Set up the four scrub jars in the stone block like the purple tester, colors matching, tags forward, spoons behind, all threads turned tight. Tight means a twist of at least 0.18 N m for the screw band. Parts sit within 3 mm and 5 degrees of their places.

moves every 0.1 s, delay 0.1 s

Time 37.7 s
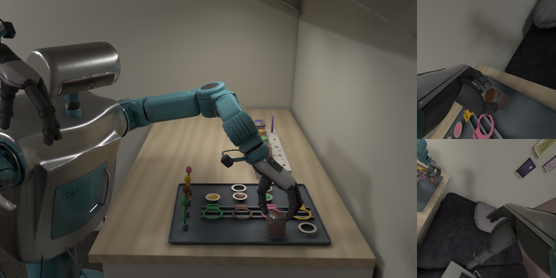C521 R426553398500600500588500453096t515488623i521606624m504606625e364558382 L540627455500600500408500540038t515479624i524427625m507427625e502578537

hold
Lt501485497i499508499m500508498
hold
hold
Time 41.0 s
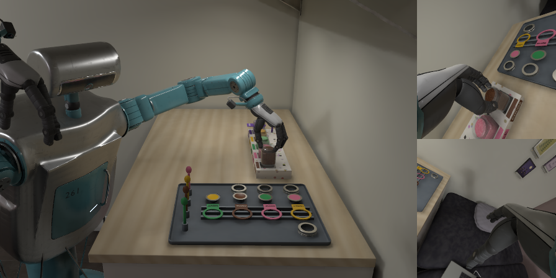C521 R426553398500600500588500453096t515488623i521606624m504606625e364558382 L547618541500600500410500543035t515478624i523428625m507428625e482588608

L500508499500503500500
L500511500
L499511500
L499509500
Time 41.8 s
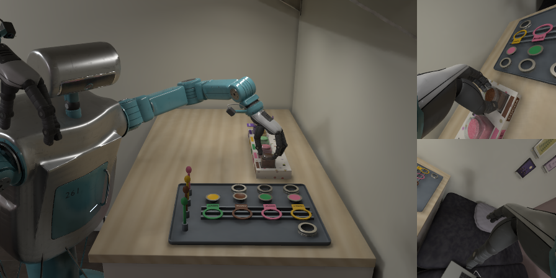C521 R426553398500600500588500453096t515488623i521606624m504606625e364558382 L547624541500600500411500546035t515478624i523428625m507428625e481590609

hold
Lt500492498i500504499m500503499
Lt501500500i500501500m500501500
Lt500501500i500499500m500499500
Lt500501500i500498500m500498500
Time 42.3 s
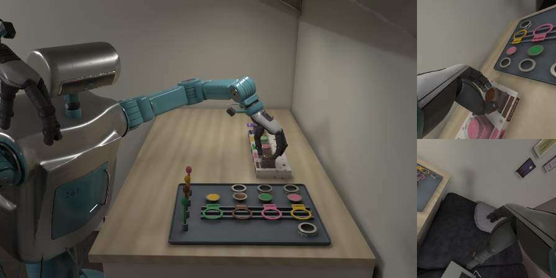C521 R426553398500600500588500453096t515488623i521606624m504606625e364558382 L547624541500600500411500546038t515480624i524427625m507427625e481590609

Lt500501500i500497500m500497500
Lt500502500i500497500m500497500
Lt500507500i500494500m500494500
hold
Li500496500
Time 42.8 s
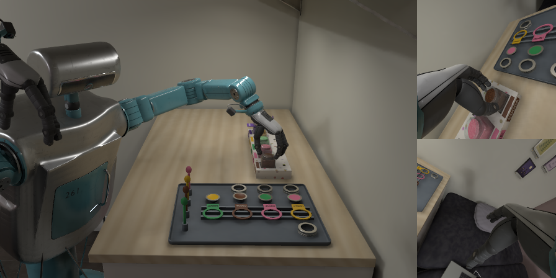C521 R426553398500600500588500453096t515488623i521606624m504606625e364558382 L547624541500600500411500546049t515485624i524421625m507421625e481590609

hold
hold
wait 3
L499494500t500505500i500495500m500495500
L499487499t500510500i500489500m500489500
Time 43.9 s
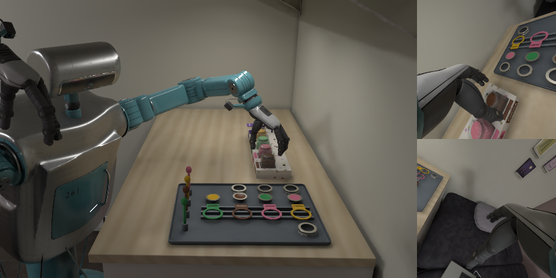C521 R426553398500600500588500453096t515488623i521606624m504606625e364558382 L543619536500600500413500549082t515501624i524404626m507405625e483588607

L472502462500514500500
L470505458500517500500
L469506457499519500500
L468507457499519500500
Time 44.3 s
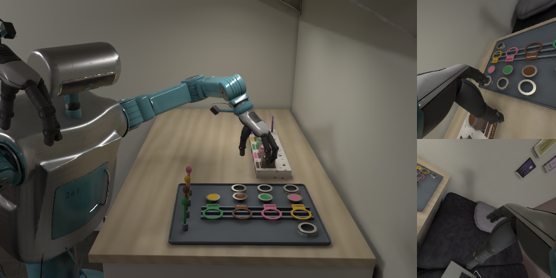C521 R426553398500600500588500453096t515488623i521606624m504606625e365558382 L531620519500600500427500568083t515502624i524404626m507404625e487585603

L469508457500519500500e514493481
L469508456500519500500e514490479
L469507457499519500500
L468508457499519500500
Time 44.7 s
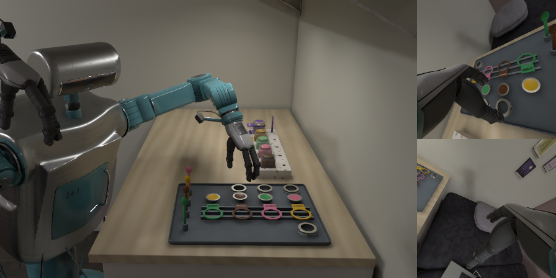C521 R426553398500600500588500453096t515488623i521606624m504606625e364558382 L518623501501600500449501586083t515502624i524404626m507404625e493582593

L469509457499519500500
L470510458499518500500
L472510462499515500500e513498466
L476511467500512500500e510496471
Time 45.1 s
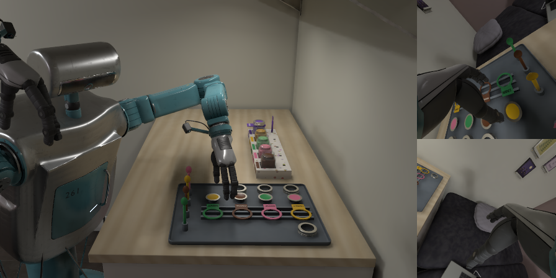C521 R426553398500600500588500453096t515488623i521606624m504606625e365558382 L505627483501600499472501596083t515502624i524404626m507404625e500581579

L483512477500508500500
L490512487
L496510494
L499506498
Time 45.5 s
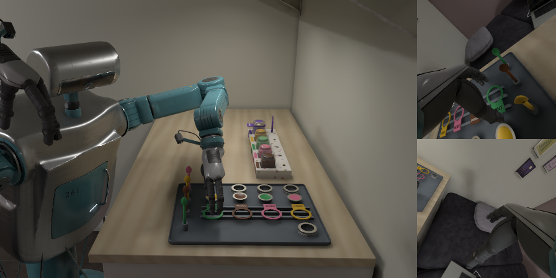C521 R426553398500600500588500453096t515488623i521606624m504606625e364558382 L500632476501600499479501598083t515502624i524404626m507404625e502582573

L500502500
hold
hold
L501505500
L501509500
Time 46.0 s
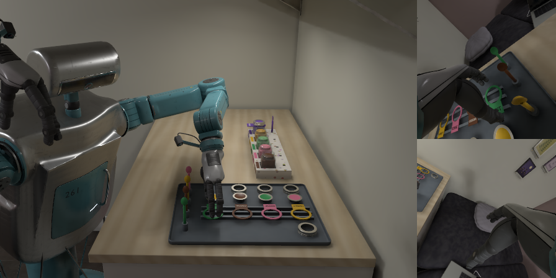C521 R426553398500600500588500453096t515488623i521606624m504606625e364558382 L500633476501600499479501598083t515502624i524404626m507404625e502582573

L501511500
L500511500t500497500i500502500m500503500
L500508500t500492500i500508500m500509500
L500505500t500495500i500503500m500502500
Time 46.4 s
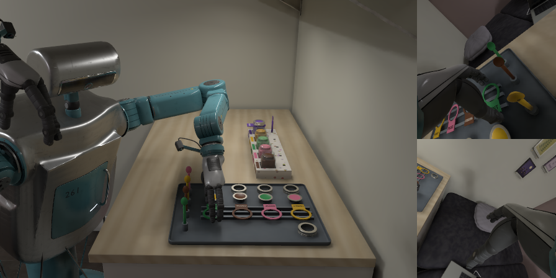C521 R426553398500600500588500453096t515488623i521606624m504606625e364558382 L501637476501600499479501598080t515501624i524406626m507406625e502584572

Lt500495500i500502500m500502500
Lt500495500m500502500
Li500502500m500504500
Lt500495500i500503500m500504500
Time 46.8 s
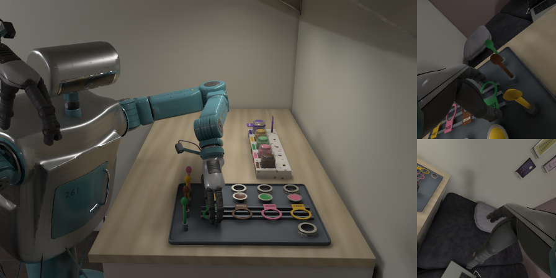C521 R426553398500600500588500453096t515488623i521606624m504606625e364558382 L501638476501600499479501598072t515496624i524409626m507409625e502585572

Lm500505500
Li500503500
Lt500495500
hold
L500499500
L500493500
L501486503
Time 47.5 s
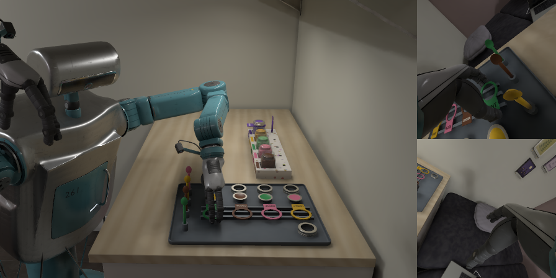C521 R426553398500600500588500453096t515488623i521606624m504606625e364558382 L501637476501600499479501598071t515496624i524410625m507410625e502584572

L506479513500497500500
L510476524500493500500
L514478533500488501500e487491533
L517482539500483501500
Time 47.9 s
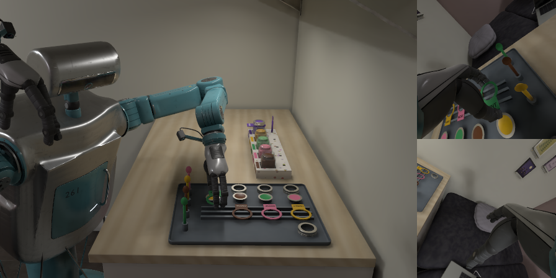C521 R426553398500600500588500453096t515488623i521606624m504606625e364558382 L504628485500600498469502595071t515496624i524410625m507410625e499581581

L519486541500481500500
L519490542500480500500
L518492542501480500500
L518492542501481500500
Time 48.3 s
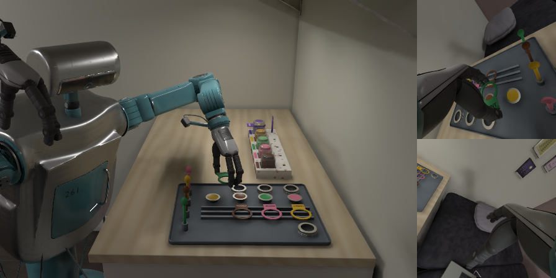C521 R426553398500600500588500453096t515488623i521606624m504606625e364558382 L512623503501600498444502582071t515496624i524410625m507410625e491583596

L518492541500481500500
L519493541500480500500
L519493542501480500500
L518493542501481500500
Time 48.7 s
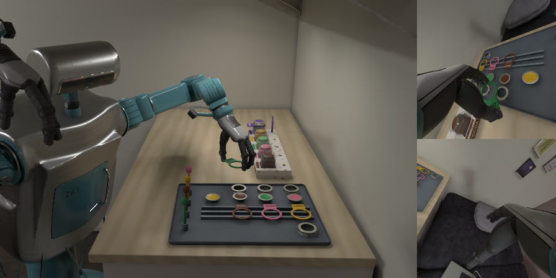C521 R426553398500600500588500453096t515488623i521606624m504606625e364558382 L520620520501600499422502563071t515496624i524410625m507410625e483586606

L518493542501481500500
L519493541500480500500
L519493541500480500500
L519493542501481500500
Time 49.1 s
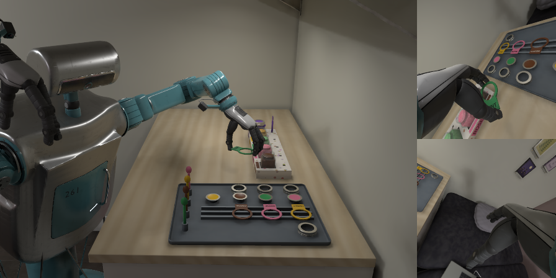C521 R426553398500600500588500453096t515488623i521606624m504606625e364558382 L527617538501600499408501538071t515496624i524410625m507410625e476590613

L518493542501481500500
L518494542501480500500
L518494542500480500500
L519495542500480500500
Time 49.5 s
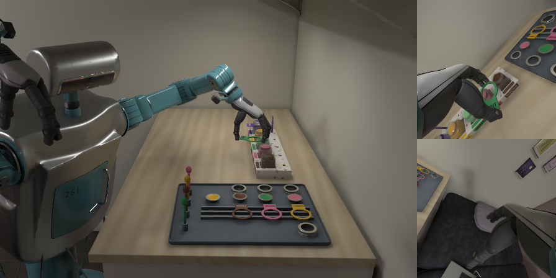C521 R426553398500600500588500453096t515488623i521606624m504606625e364558382 L535614556501600499401501511071t515496624i524410625m507410625e472592616

L519497542501480500500
L519500541501482500500
L518505539500485499500e494507504
L515510536500489499500e493508504
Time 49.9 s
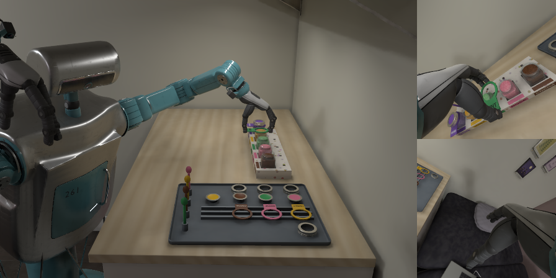C521 R426553398500600500588500453096t515488623i521606624m504606625e364558382 L543614574501600499401501484071t515496624i524410625m507410625e469594618

L510515524501494500500e493507504
L505515511501497500500e494504503
L502512503e496503502
L501507500e498502501
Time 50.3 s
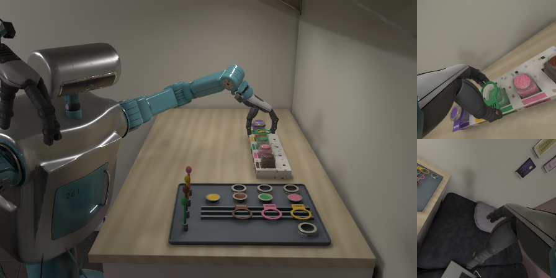C521 R426553398500600500588500453096t515488623i521606624m504606625e365559382 L545620580501600500402501478071t515496624i524410625m507410625e467596619

L500503499e498501500
Le499501500
hold
L500500500
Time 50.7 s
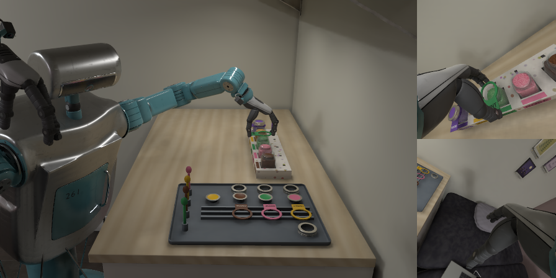C521 R426553398500600500588500453096t515488623i521606624m504606625e365559382 L545621580501600500402501478071t515496624i524410625m507410625e467596619

hold
hold
L499503500501502500500
L498507500502504500500
L498510500502503500500
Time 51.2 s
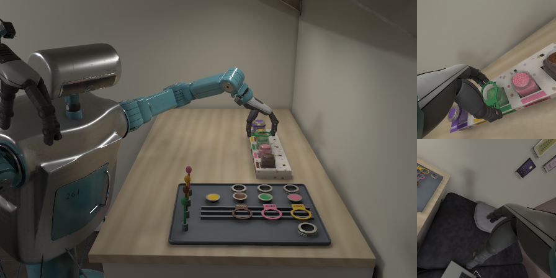C521 R426553398500600500588500453096t515488623i521606624m504606625e365559382 L545622580501600502402501481071t515496624i524410625m507410625e467597620

L499511500
L500509500
L500506500t500495500i499501500m500502499
L500503500t500498500m500501500
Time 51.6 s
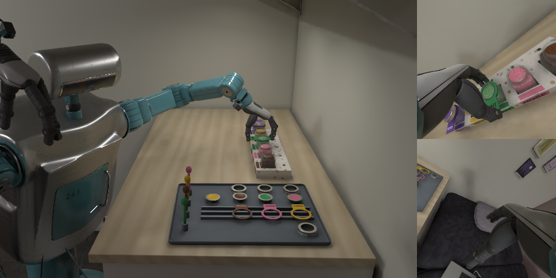C521 R426553398500600500588500453096t515488623i521606624m504606625e365559382 L545626580501600503402502482071t515496624i524410625m507410625e466597620

Lt500501500i500499500m500499500
Lt500502500m500499500
Lt500502500i501498500m500498500
Lt500503500i500497500m500497500
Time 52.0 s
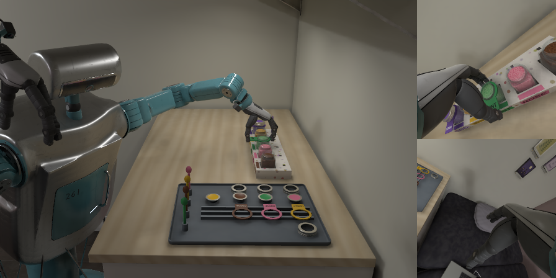C521 R426553398500600500588500453096t515488623i521606624m504606625e365559382 L545626580501600503402502482075t515498624i524409625m507409625e465597620

Lt500504500i500496500m500496500
hold
Lm500499500
hold
Lt500499500
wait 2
